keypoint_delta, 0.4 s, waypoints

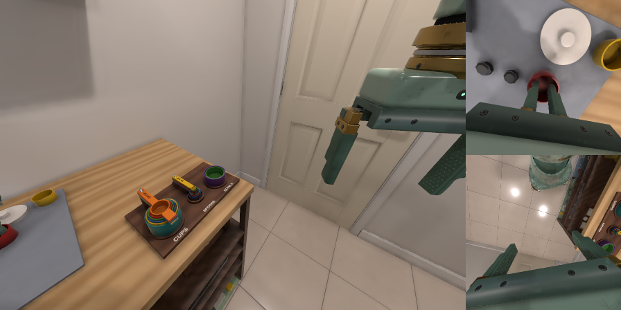R 188 134 149, 0 100 0, -99 0 15, 110. L -590 373 207, 1 100 0, 58 -1 82, 19. Base. Camera 412, 0 55 83, 100 0 0

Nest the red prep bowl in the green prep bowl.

L501503500507500513489500487 B500500500
